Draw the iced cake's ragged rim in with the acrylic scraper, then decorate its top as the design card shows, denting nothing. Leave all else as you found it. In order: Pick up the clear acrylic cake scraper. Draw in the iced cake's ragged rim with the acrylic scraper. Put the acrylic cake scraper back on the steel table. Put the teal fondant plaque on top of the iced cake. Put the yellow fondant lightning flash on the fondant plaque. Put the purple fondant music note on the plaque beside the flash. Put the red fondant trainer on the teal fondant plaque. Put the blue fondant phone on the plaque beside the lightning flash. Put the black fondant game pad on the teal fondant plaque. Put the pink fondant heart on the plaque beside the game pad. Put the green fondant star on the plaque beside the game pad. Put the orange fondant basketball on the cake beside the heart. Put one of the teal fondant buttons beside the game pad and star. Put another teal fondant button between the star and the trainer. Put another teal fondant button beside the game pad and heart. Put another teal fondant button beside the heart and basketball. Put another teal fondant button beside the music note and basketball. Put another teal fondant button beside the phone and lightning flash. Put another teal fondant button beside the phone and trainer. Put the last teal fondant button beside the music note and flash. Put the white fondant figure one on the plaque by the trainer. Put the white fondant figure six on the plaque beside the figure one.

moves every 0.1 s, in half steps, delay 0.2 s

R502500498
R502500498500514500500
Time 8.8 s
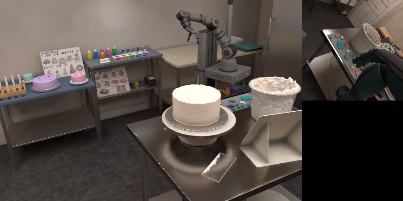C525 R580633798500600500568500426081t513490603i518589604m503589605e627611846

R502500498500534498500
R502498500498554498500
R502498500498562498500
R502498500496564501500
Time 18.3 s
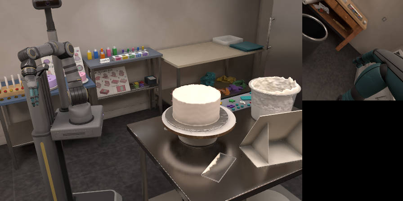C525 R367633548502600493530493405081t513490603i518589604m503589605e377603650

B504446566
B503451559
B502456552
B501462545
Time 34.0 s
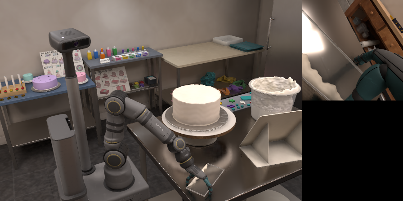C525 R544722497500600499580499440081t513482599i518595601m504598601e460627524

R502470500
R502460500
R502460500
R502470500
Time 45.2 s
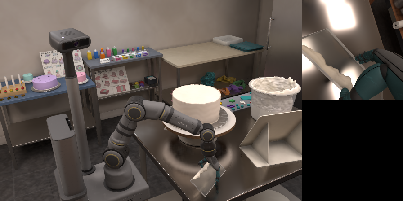C525 R554714512460587530569550448078t514511592i518598600m503604603e480633520

R494510503508500511500
R502506500516500521500i500498501
R509500494525500536500
R516498489533500544500i501500500m500483505
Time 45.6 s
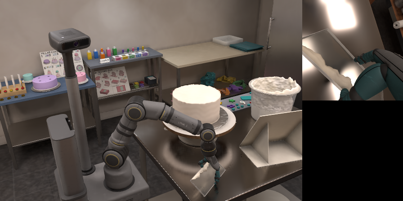C525 R554714512460586530569550448076t514510592i517594602m502602603e480633520

R518498488536500548500
R518498488536500546500
R517500491533500544500i500496502
R513502491528500537500i499494502
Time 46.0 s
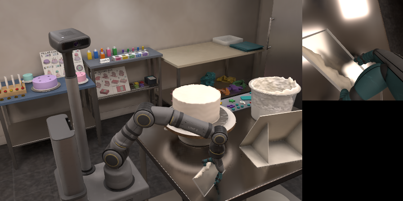C525 R556711511444572542557570457075t514509592i518594602m502599605e491641515

R511502494525500532500m500486503
R506504497i500497501m501486503
R502504500511500512500i500499501m501485503
Rt499505498m501484503
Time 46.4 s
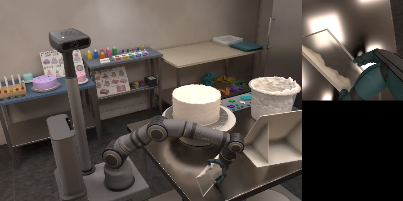C525 R559709509431551552540586469072t514509593i517590604m502596606e503654509

hold
hold
R507500495497504496500
R518496486491510487500
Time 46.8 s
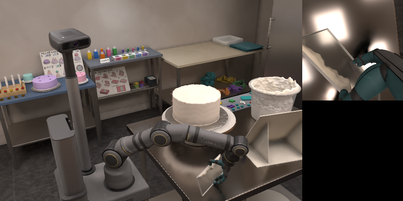C525 R559709508429546553537589472071t514509593i517589604m502595606e506658508

R527492480483510477500
R528488478476506470500
R526490479471502465500
R527490480468500463500
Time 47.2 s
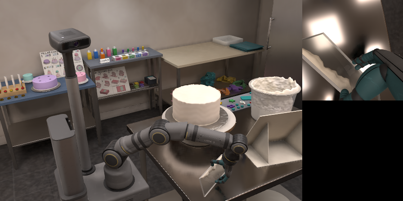C525 R562708506436555553542583465063t513510592i517588605m503582609e505656508

R523492481468500461500
R520494486470498463500
R513496491473498469500
R509500494479500474500
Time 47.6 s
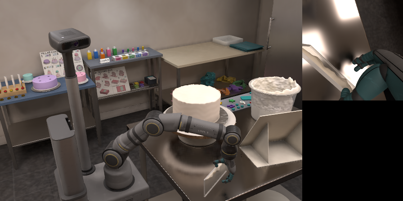C525 R567706502451577541558564450060t513512591i517588605m503580609e499648512

R506502497487500484500
hold
hold
hold
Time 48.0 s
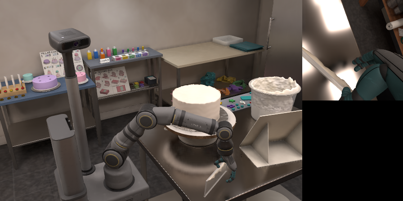C525 R569706500462587532567549444058t513513591i517588605m503580609e492641515

hold
Ri501500500m500492498
Ri501489503m500479498
Ri502479504m500482499
Ri501479503m500485499
Ri500479501m500486498
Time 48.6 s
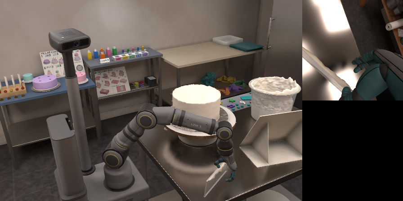C525 R569706500462587531567549444052t513513591i518585606m503571608e492641516

Ri499484499m501487498
Ri499488499
hold
Ri500495498m500499500
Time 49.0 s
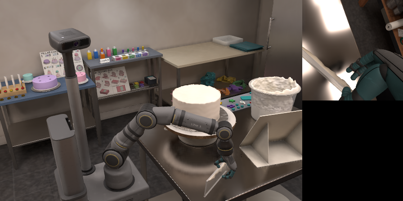C525 R569706500462587531567549444030t513513591i519559609m503552606e492641516

Ri500498499
Ri500498499
Ri500497499
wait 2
R500502502
R500496502
R500494502
R498494502497500496500
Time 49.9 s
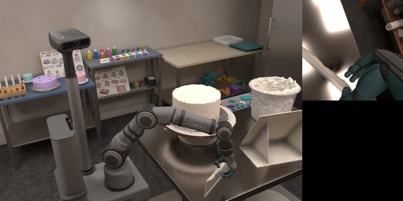C525 R569706500462587531567549444022t513513591i518548606m504548606e492641516

R494500509489500488500
R485506517482500479500
R480512524476500472500
R478516521476500470500
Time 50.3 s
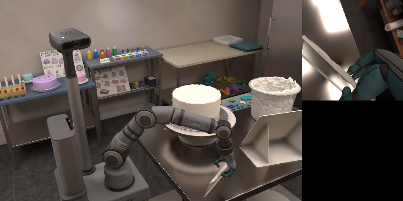C525 R569705501464589530568547443022t513514591i518548606m504548606e490640516

R481522518478500472500
R484522513481500477500
R492516510489500486500
R497506505495498493500
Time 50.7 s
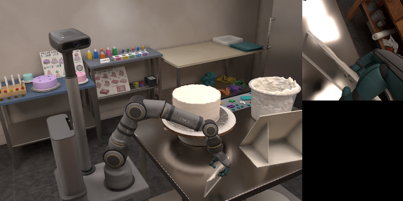C525 R566708504480597516574526438022t513514591i518547606m504548606e480633522

hold
R500500500
hold
hold
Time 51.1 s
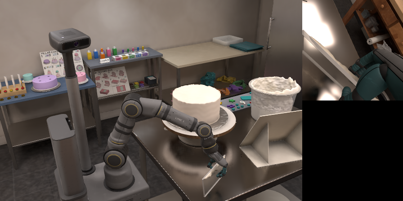C525 R565710505487598511576517437022t513514591i518547606m504548606e477631523

Rt501504503
Rt503517501
Rt504524500
Rt503520501
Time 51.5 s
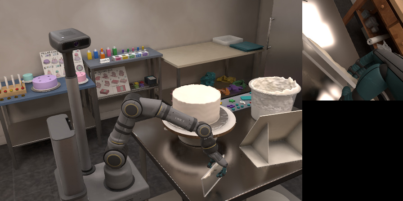C525 R565710505487598511576517437020t513515592i518547606m504548606e477631523

Rt500508507
Rt499507506i499499499m500499499
Rt498507505i498497498m500498498
Rt497507504m500499499
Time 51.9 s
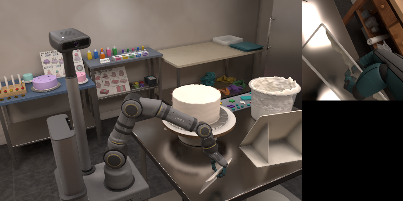C525 R565710505487598511576517437002t516535598i518549606m504549606e477631523

Rt497506502i499494497m500498499
Rt497506501i500491497m500496499
Rt497506499i501489496m500494498
hold
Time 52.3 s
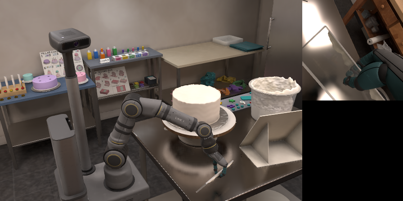C525 R565710505486598511576518437002t514536605i516551605m503550606e477631523

hold
Rt497505495i499486493m500493497
Rt497504495i498482491m501489495
Rm501486493
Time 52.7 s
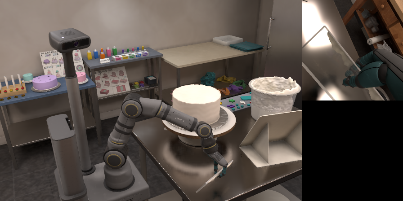C525 R565710505486598511576518437002t513534606i518549605m503548606e477632523

Ri497483490m501486492
Rt497512496m500491494
Rt498515496i495490494m500496496
hold
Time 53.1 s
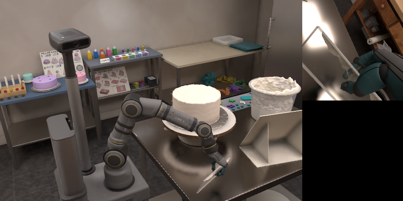C525 R565710505486598511576518437001t513526605i520540601m504539602e477632523

hold
hold
R502496498
R502488498
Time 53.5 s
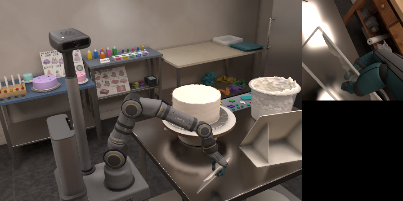C525 R565710505486598511576518437001t512527605i519541602m503540601e477632523

R502476500
R500470500
R500474502
hold
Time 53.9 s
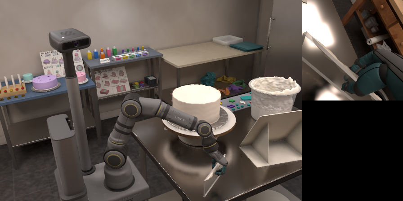C525 R565708505486598511576518437001t511526605i518538600m503540601e476631523

hold
hold
R500498500
R500490500e500490500
R500474500e500474500
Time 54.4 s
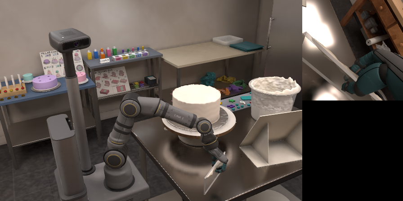C525 R565705505487598511576517437001t511526605i518538600m503540601e475631523

R502454500e500458500
R502440500e498450500
R502438500e498448500
R500442500e498448500
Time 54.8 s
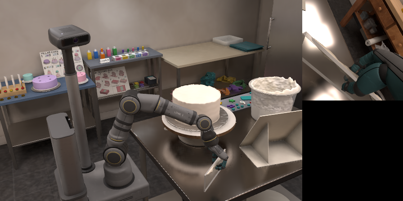C525 R565700505487598511576517437001t511526605i518538600m503540601e475627523

R500448500e500448500
R500450500e500448500
R500458500e504450499
R502472500e504462499
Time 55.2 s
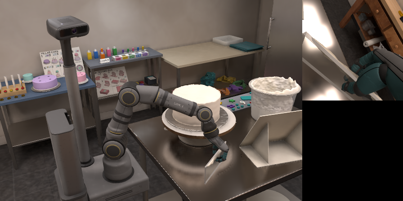C525 R565690505487598511576517437001t511526605i518538600m503540601e475618523

hold
hold
hold
R500498500
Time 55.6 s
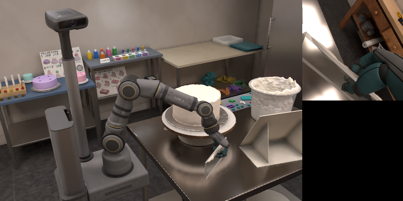C525 R565685505487598511576517437001t511526605i518538600m503540601e475611523

hold
R500498500
R493484505502496498500
R486464513505486493500
R474436525506474487500
R467414537504460481500
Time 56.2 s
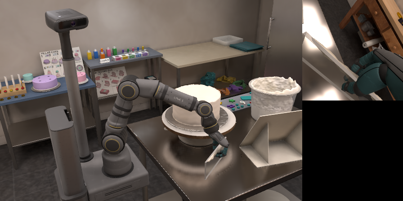C525 R564684505487599511577517438001t511526605i518538600m503540601e475611523

R465398552501452475500
R472390563499446472500
R484388574498444470500
R496392584498444468500
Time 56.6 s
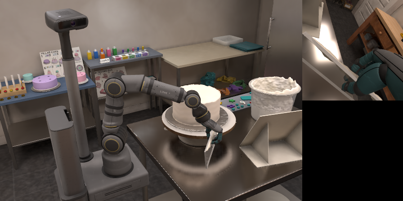C525 R559670512497599511591508459001t510526605i518538600m503540601e461608524

R506398593499444465500
R513404599499444465500
R510408604497442466500
R506412605498442468500
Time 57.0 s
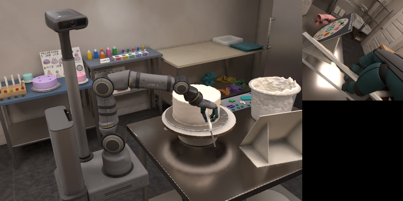C525 R559651527513599511599488491001t510526605i518538600m503540601e449607526

R497416600496446470500
R490424594497450474500
R485438580494458479500
R485448568493466485500
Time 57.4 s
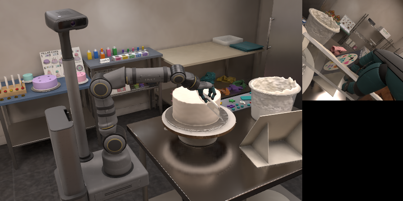C525 R559636545527595516592470525000t510526605i518538600m503540601e446608524

R490466545494478491500
R494482524
hold
hold
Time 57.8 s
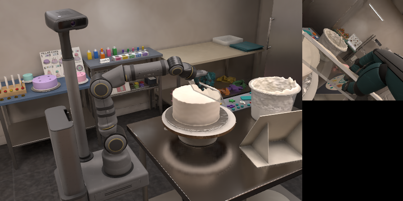C525 R557627557532593517583463543000t510526605i518538600m503540601e446608523

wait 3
B500501500
B499507500
B497516500
R501498504 B495528500
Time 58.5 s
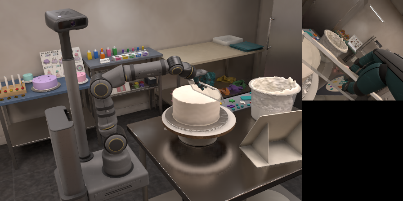C525 R557627557532593518582463543000t510526605i518538600m503540601e446608523

B493538500
B492548501
B490556501
B489563501
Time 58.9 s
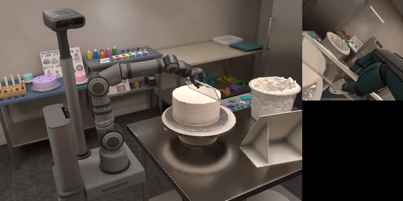C525 R552627565532593518582463543000t510526605i518538600m503540601e440608531

B488568500
B487571500
B487573501
B487572501
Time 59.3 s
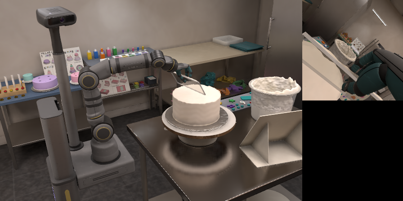C525 R538627586532593518582463543000t510526605i518538600m503540601e427608552

B488570501
B488566500
B489561500
B490554500
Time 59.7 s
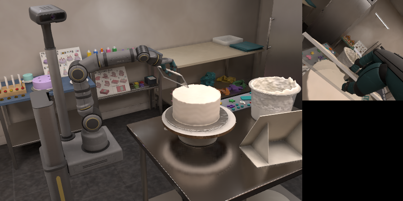C525 R521627610532593518582463544000t510526605i518538600m503540601e410608576

B492546501
B494536501
B496525500
B497514500
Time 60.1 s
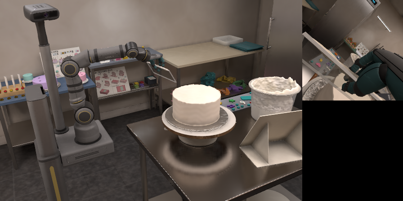C525 R508627629532593518582463544000t510526605i518538600m503540601e397608594

B499506498
B500505494
R502500500 B500509487
B500515479
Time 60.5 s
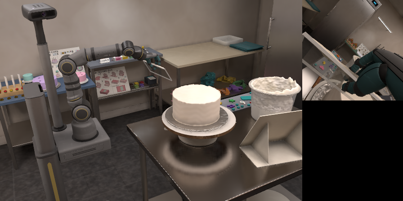C525 R504627635532593518582463544000t510526605i518538600m503540601e393608600

B501521471
B501527464
B501532457
B502536450
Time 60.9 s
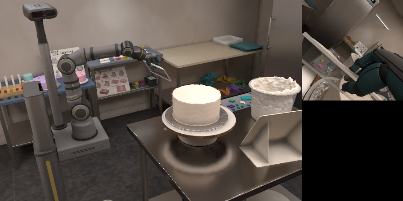C525 R504627633533593516584463539000t510526605i518538600m503540601e391608605

B502540444
B503545438
B503549433
B503553427
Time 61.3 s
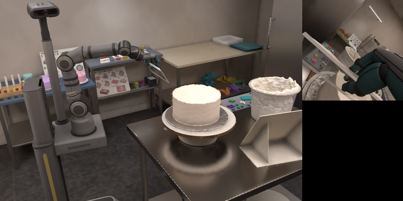C525 R503627630535593512589463528000t510526605i518538600m503540601e388608617

B503556423
B504560419
B505562416
B505564412
